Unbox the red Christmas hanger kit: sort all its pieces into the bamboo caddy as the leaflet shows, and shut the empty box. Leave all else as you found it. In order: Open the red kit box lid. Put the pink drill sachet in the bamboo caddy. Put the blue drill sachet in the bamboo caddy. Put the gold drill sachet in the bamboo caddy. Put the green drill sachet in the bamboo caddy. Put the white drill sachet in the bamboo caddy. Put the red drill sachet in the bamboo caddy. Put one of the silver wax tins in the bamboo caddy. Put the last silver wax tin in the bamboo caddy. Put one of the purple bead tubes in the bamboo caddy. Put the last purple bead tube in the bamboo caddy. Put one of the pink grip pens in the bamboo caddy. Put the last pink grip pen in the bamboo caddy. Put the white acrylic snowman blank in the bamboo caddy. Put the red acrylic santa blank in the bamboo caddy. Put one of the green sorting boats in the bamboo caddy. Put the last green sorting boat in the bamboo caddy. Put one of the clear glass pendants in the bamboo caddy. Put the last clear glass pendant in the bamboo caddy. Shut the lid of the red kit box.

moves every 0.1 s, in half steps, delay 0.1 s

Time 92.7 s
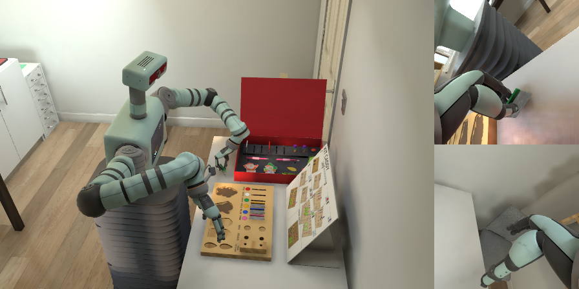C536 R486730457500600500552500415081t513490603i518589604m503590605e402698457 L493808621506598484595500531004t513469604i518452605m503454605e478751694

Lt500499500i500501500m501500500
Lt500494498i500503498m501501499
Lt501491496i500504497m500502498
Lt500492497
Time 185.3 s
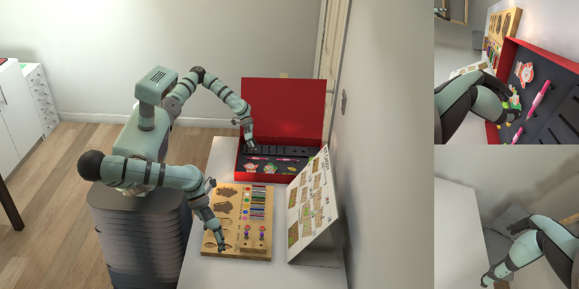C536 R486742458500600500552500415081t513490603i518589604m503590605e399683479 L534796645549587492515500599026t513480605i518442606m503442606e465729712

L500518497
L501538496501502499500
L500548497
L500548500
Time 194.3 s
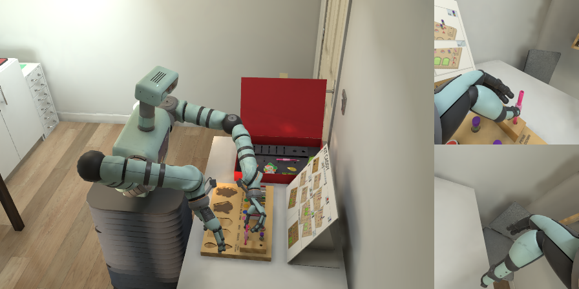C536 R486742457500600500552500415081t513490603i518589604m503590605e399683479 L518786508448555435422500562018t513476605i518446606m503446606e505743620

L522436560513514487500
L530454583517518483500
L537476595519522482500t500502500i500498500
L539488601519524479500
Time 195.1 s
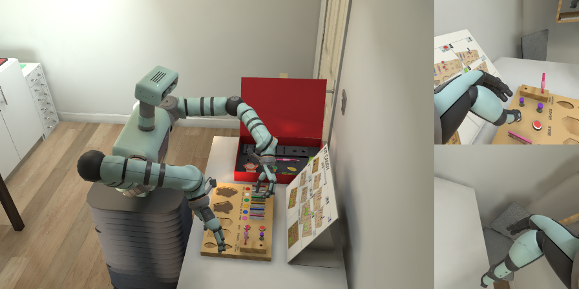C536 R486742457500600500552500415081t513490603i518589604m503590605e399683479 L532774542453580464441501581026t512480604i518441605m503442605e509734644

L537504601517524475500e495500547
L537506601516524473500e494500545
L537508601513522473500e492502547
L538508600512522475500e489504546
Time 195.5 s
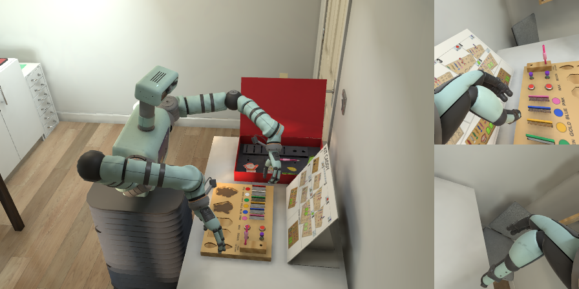C536 R486742457500600500552500415081t513490603i518589604m503590605e399683479 L540775562463591480454501589026t512480604i518441605m503442605e508734656

L537510601513522473500
L535512600512522472500
L535512600509522472500
L535514600506522472500
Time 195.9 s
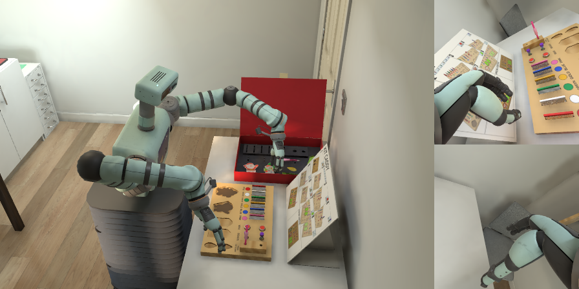C536 R486742457500600500552500415081t513490603i518589604m503590605e399683479 L550778587483598494471500596026t512480604i518441605m503442605e505735667

L534516598506522472500
L534518598506522472500
L534520598505522473500e478514538
L534524598503522472500
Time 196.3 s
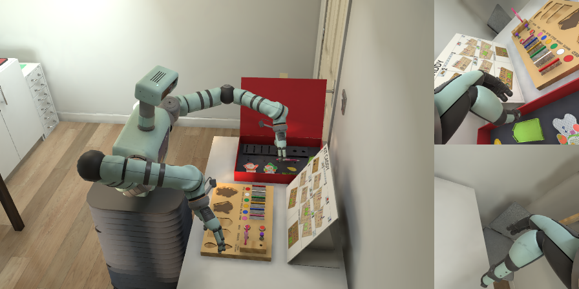C536 R486742457500600500552500415081t513490603i518589604m503590605e399683479 L558782606501600499486501599026t512480604i518441605m503442605e500739678

L534526595502520470500
L534528595500520472500
L531530590500520475500
L520536561500514483500
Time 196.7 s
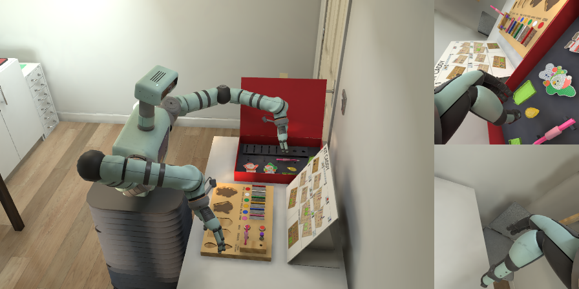C536 R486742457500600500552500415081t513490603i518589604m503590605e399683479 L568789631525597498505501600026t512480604i518441605m503442605e495744686

L511536531502506490500
L504522513500502494500
hold
hold
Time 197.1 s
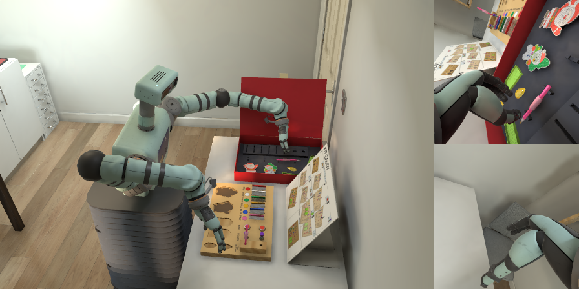C536 R486742458500600500552500415081t513490603i518589604m503590605e399683479 L572796640534594496512500599026t512480604i518441605m503442605e493749687

hold
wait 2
L496496499
L497496497
hold
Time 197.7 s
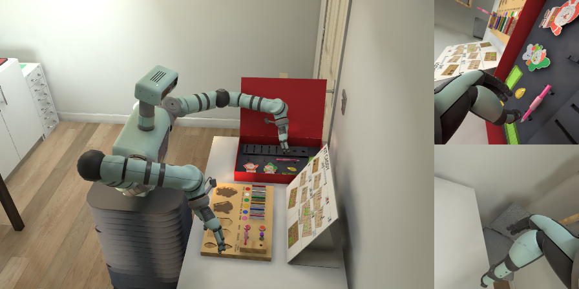C536 R486742457500600500552500415081t513490603i518589604m503590605e399683479 L571796640534594496511500599026t512480604i518441605m503442605e493749687

hold
hold
L497518500500502500500
L497540500501504499500
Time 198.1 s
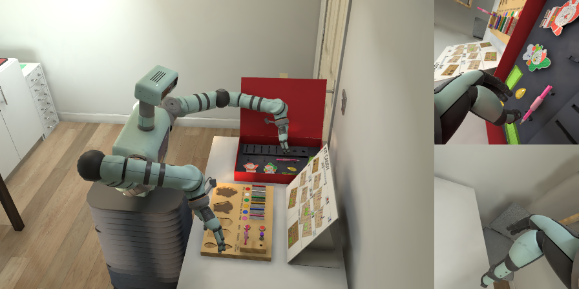C536 R486742457500600500552500415081t513490603i518589604m503590605e399683479 L572796639534594496512500599026t512480604i518441605m503442605e493749687

L499548501501504499500
L499548501e506520486
L497546500
L497536500500500500500
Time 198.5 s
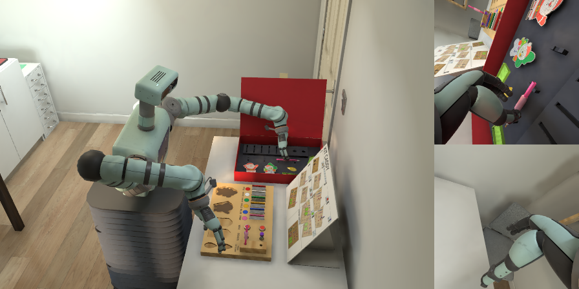C536 R486742457500600500552500415081t513490603i518589604m503590605e399683479 L572807639534594495514500599026t512480604i518441605m503442605e494754685

L497520500
hold
hold
Lt500497500i500502500m500502500
Lt500495500i500504500m500504500
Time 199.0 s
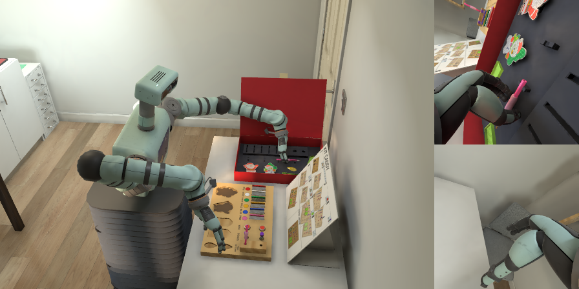C536 R486742457500600500552500415081t513490603i518589604m503590605e399683479 L571812639534594495514500599026t512480604i518441605m503442605e494757684

Lt500495500m500504500
Lt500496500i500504500m500505500
Lt500496500i500504500m500505500
Lt500496500i500504500m500505500
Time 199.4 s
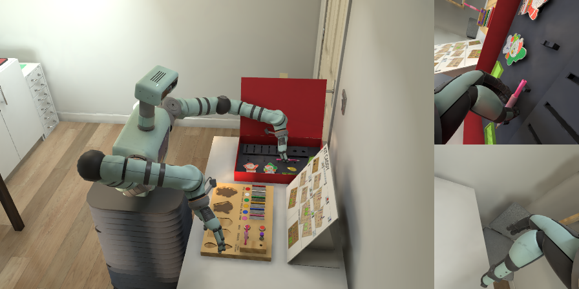C536 R486742457500600500552500415081t513490603i518589604m503590605e399683479 L572812639534594496514500599017t512475604i518445605m503446605e494757684

Lt500496500i500504500m500505500
Lt500496500i500504500m501500500
Lt500499500i500504500m500499500
Lt500497499i499501499m500502499
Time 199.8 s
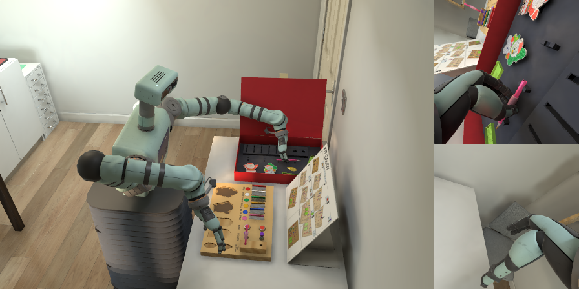C536 R486742457500600500552500415081t513490603i518589604m503590605e399683479 L571812639534594495514500599010t513472605i518450605m503449606e494757684

Lt501493498i499503499m500505499
Lm500504499
Li500504499m500504499
hold
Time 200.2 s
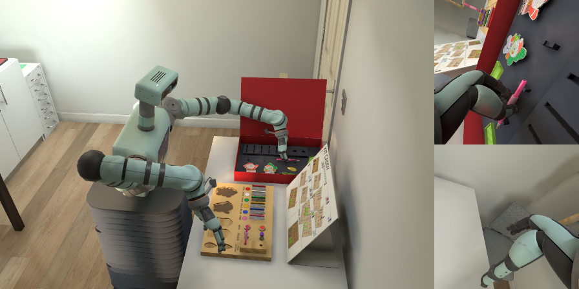C536 R486742457500600500552500415081t513490603i518589604m503590605e399683479 L571812639534594495514500599009t513471604i518450605m503450606e494757684

hold
L497472500
L499444499
L494420494500498503500
L488406484500496506500
